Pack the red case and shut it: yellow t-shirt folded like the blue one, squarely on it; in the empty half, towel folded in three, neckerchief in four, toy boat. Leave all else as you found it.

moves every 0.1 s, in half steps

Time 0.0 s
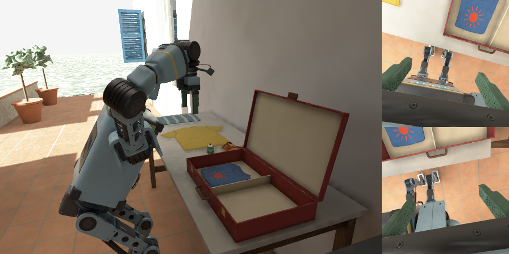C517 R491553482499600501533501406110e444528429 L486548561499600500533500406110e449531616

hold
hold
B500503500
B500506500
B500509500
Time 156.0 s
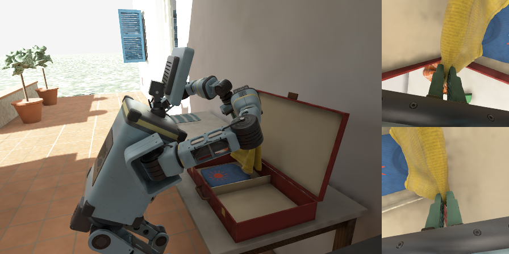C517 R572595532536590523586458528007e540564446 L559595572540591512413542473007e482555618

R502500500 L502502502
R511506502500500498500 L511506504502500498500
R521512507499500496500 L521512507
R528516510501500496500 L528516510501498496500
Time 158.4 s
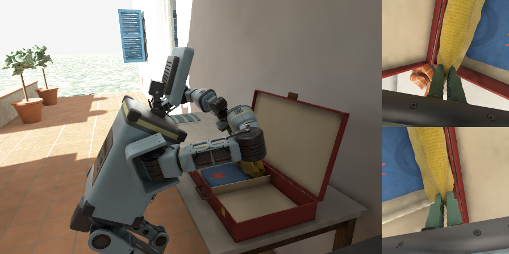C517 R565617530539589523585456527007e542574441 L553617570542590513415544473007e483562622

R457528487499500504500 L455528487498500502500e491500509
R455528487 L457528487498500502500
R457526487500500502500e498500486 L457526487499500504500
R464524488500500502500 L464524488
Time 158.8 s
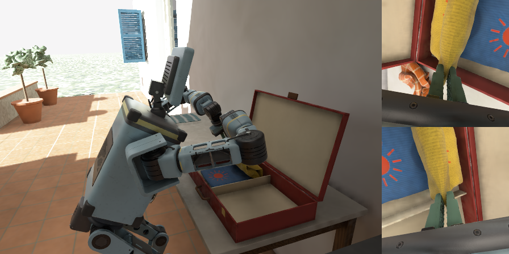C517 R556623527537590523586457527007e542575438 L544623567540591513414542472007e482563624

R470522491 L470522489
R472522492498500502500 L474522490500500502500
R474522492498500502500 L474522492498500502500
R474522492498500502500 L474522492498500502500
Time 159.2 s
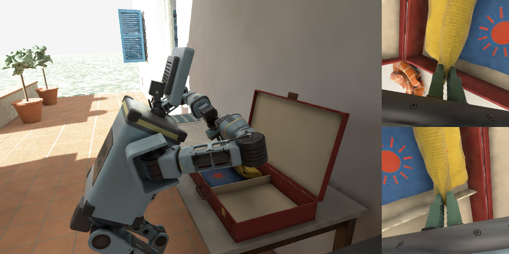C517 R550628525536590522587458527007e542577437 L538628565539591512413541472007e482564625

R477520494 L477520494
R485512496500500502500 L485512496
hold
hold
L500500500
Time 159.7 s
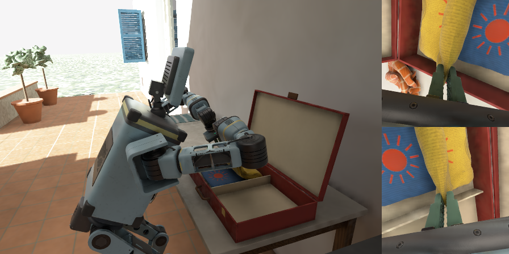C517 R548630525535591522587459527007e542578437 L535630564539591512413541472007e482565625

hold
R500500498
R489510496 L489510496
R474520492 L476520492500500502500e502498498
R468526489500500502500 L468526489
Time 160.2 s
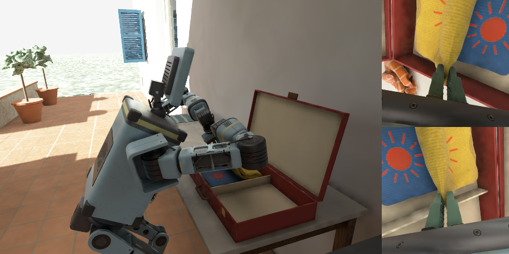C517 R545633523535591522587459528007e542579436 L532633563538592512413540472007e482566625

R466526489 L466524487
R466528489498500502500 L466526489498500502500
R466526491 L466526489
R468526491498500502500 L468528491498500502500
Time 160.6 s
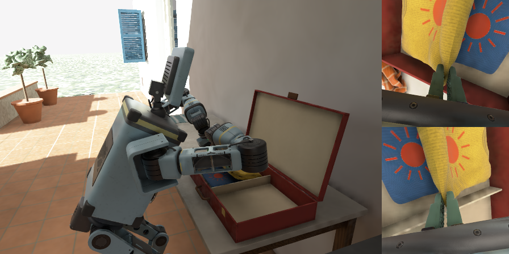C517 R537638521534591522588461528007e543582436 L525638560537592512412539472007e483567625

R470526491e502506500 L470528491
R470526491501500504500 L470526489499500504500
R468526491499498504500 L470526489
R470528491499500504500 L470528491499500504500
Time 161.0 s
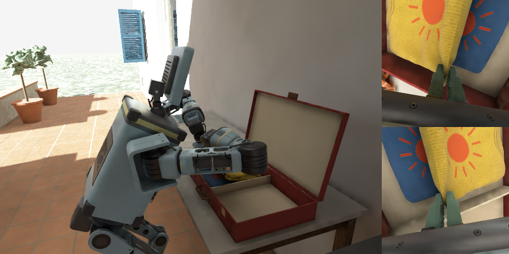C517 R531644519532592521588463528007e543584437 L519644558535593511412537472007e485570624

R470526491 L470526491
R474522492500500502500 L474522492
R481518493 L481516493500500502500
R483514495498500502500 L483514495
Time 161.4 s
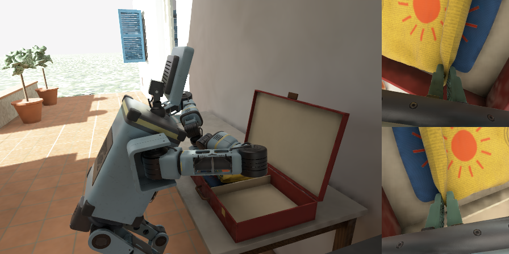C517 R526648517531593521589464528007e544587437 L514648557534593511411536472007e487573623

R483514495498500502500 L483514495498500502500
R483514495 L483514495498500502500
R483514495500500502500 L485514494e505502495
R487510496e501502504 L487510496
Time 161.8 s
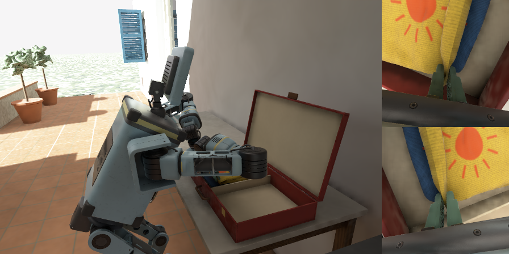C517 R523652516529593521590466528007e544589438 L510652555533594510411534472007e488574622

R491506497 L489506498
R492504499 L491504497
R491506497 L493506497
L496504499
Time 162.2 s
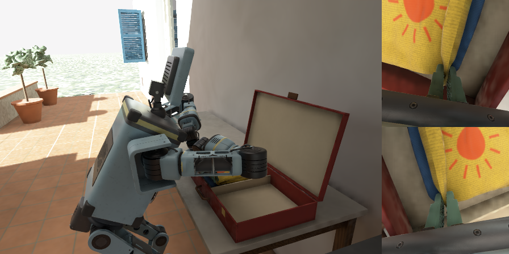C517 R521652516530593521590465528007e544590439 L509652555533594510411535472007e488575622

R498502498
hold
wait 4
R496500499498500502500 L496500499498500502500
R493500497499500504500 L493500497499500504500
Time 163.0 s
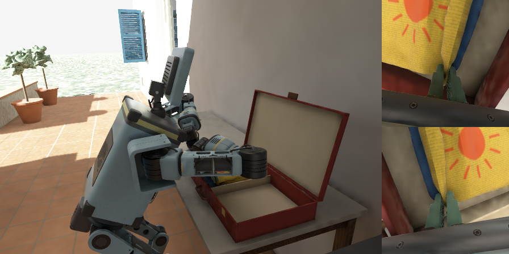C517 R521653515529594520590466528007e544590439 L508653555532594510410534471007e488575622

R493500497499500504500 L491500497499500506500
R493502497499500506507 L493502497499500506510
R494504499496500511500 L494502499498500511507
R496502499494500515510 L494502499496500515507
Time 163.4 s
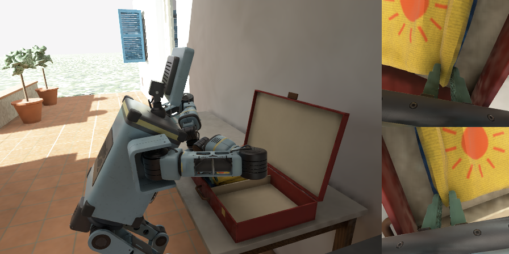C517 R519653515524595519591471529014e544590438 L507653554527596509409529471017e488575622

R494500499495500517500 L494502499495500517500
R493500497495500517504 L493502497493500517511
R493500497494500515500 L495498497494500515500
R494496499496500515500 L495494497496500513500
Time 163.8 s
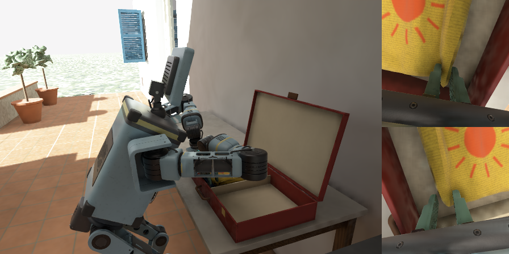C517 R518653514512598514594484530026e544590437 L505653554515599505406516470015e487577624

R496492499498500511500 L494490499498500511500
R496488499499500506500 L494488499497500507500
R496486499499500504500 L496486499499500504500
R496484499499500504500 L496484499499500504500
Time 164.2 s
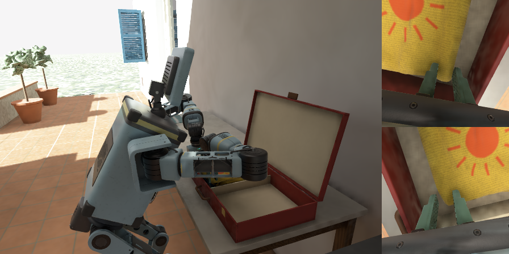C517 R517651514506599513595490530026e544590436 L504650553510599503405510470026e486576625

R500476498 L500478500499500504500
R502468500498500502503 L502468502498500502503e490476502
R502462502498500502500 L504462501500500502500
R505460503 L504460501500500502500
